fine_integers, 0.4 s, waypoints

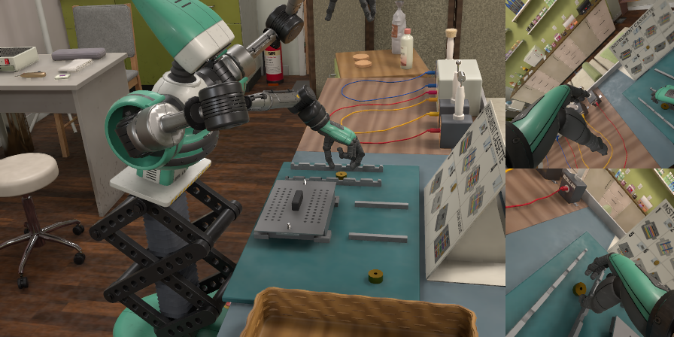R 509 75 59, 1 -1 -100, 95 32 0, 40, tips 15 19 124, 24 74 125, 6 74 126, -10 40 66, -22 39 60. L 480 281 409, 0 0 -100, -100 0 0, 96, tips 15 12 123, 21 -106 124, 4 -106 125, -13 -107 122, -28 -104 102. Base. Camera 893 -1366 765, -37 82 -43, 92 38 -8
50854,7548,5869,18238,25470,-35,3990,1467,1904,12422,2396,7402,12540,641,7386,12574,-1001,4041,6618,-2171,3870,5980,48042,28053,40948,22222,-22191,1,9600,1509,1203,12307,2107,-10567,12423,401,-10620,12530,-1250,-10691,12154,-2810,-10439,10221,0,0,0

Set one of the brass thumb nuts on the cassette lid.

50629,7248,3335,18240,25468,-35,3941,1476,1900,12424,2392,7407,12537,638,7391,12571,-1004,4056,6624,-2149,3867,5979,48052,28045,40949,22224,-22194,3,9600,1509,1203,12307,2107,-10567,12423,401,-10620,12530,-1250,-10691,12154,-2809,-10439,10221,9,9,2
